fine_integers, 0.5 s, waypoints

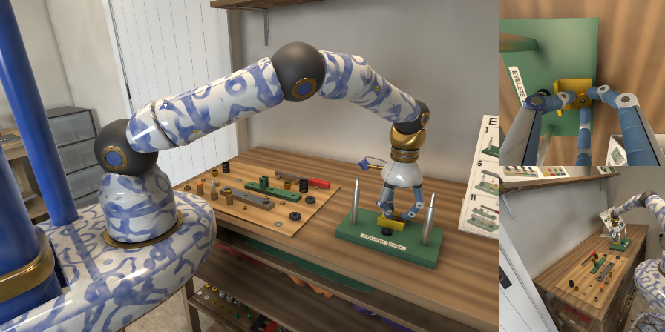R 590 -288 47, 1 1 -100, 95 -31 0, 25, tips 0 -19 145, 20 5 145, -15 15 146. Base. Camera -104 -559 464, 59 72 -38, 76 -65 -6
59042,-28763,4676,-25438,-18372,-155,2473,0,-1861,14506,2022,539,14520,-1518,1530,14636,0,0,0

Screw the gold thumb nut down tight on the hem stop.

59182,-28564,4533,-25467,-18328,-150,1974,0,-1856,14510,1601,904,14461,-986,565,14457,7,0,2
